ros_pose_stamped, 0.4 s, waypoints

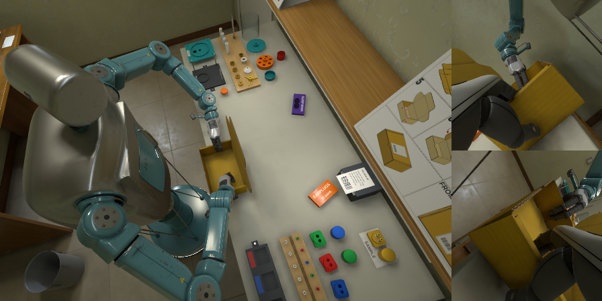R 383 -111 20, 34 -3 -94, -1 100 -4, 59, tips 15 12 124, 20 91 124, 4 81 125. L 371 89 32, 1 -48 -88, -1 88 -48, 7, tips 14 -34 124, 21 -55 123, 5 -55 123. Base. Camera 388 -440 993, 1 47 -88, 96 -26 -13
right_pose: {position: {x: 0.3830, y: -0.1110, z: 0.0201}, orientation: {x: -0.011, y: 0.985, z: -0.020, w: 0.170}}
right_gripper: {position: 0.0593}
right_thumb: {thumb_x: 0.0145, thumb_y: 0.0120, thumb_z: 0.1244}
right_index: {index_x: 0.0201, index_y: 0.0914, index_z: 0.1244}
right_middle: {middle_x: 0.0039, middle_y: 0.0813, middle_z: 0.1252}
left_pose: {position: {x: 0.3715, y: 0.0895, z: 0.0316}, orientation: {x: -0.006, y: 0.969, z: -0.245, w: 0.002}}
left_gripper: {position: 0.0066}
left_thumb: {thumb_x: 0.0144, thumb_y: -0.0336, thumb_z: 0.1237}
left_index: {index_x: 0.0208, index_y: -0.0551, index_z: 0.1230}
left_middle: {middle_x: 0.0046, middle_y: -0.0553, middle_z: 0.1227}
base: {forward: 0.0000, left: 0.0000, turn_left: 0.000}

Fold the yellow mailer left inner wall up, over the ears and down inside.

right_pose: {position: {x: 0.3838, y: -0.1151, z: 0.0119}, orientation: {x: -0.009, y: 0.985, z: -0.036, w: 0.171}}
right_gripper: {position: 0.0568}
right_thumb: {thumb_x: 0.0147, thumb_y: 0.0121, thumb_z: 0.1244}
right_index: {index_x: 0.0212, index_y: 0.0857, index_z: 0.1259}
right_middle: {middle_x: 0.0039, middle_y: 0.0808, middle_z: 0.1255}
left_pose: {position: {x: 0.3716, y: 0.0881, z: 0.0335}, orientation: {x: -0.004, y: 0.976, z: -0.216, w: 0.000}}
left_gripper: {position: 0.0004}
left_thumb: {thumb_x: 0.0201, thumb_y: -0.0703, thumb_z: 0.1057}
left_index: {index_x: 0.0198, index_y: -0.0369, index_z: 0.1150}
left_middle: {middle_x: 0.0044, middle_y: -0.0499, middle_z: 0.1195}
base: {forward: 0.0000, left: 0.0001, turn_left: 0.000}
